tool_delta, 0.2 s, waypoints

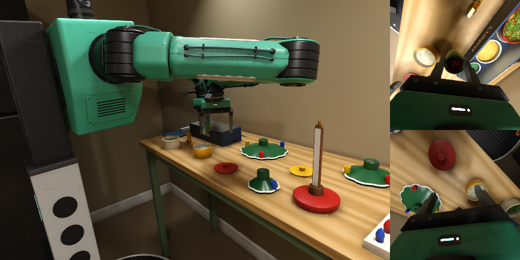R 67 259 914, 0 100 1, -99 0 15, 96. L 24 269 1095, -1 100 0, 56 0 83, 50. Base. Camera 393, -2 27 96, 100 9 0

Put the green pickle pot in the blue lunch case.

R500500500500500500500 L469545492499500500496 B500500500
